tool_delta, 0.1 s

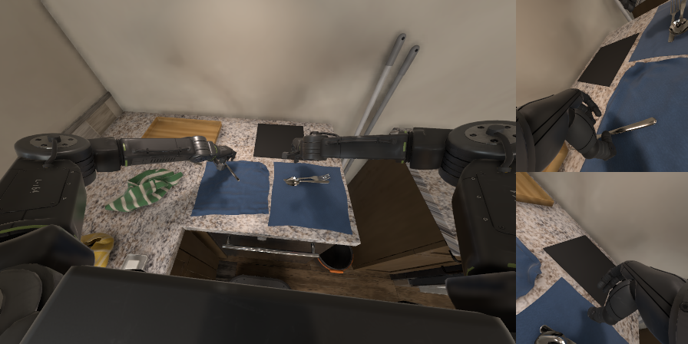R 146 518 447, -1 100 9, 0 -9 100, 33, tips 12 16 104, 18 62 105, 3 62 105, -11 63 102, -23 64 92. L -124 579 454, 1 100 2, -56 2 -83, 17, tips 13 -18 90, 14 -59 91, 6 -36 62, -9 -34 55, -18 -33 50. Base. Head 6 54. Camera 1541, 0 81 58, 100 0 0

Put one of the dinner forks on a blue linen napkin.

R500500500500500500501t500500500i500500500m500500500r500500500l500500500 L485494503500501518495t501496500i501504499m500500500r500500500l500500500 B500500500
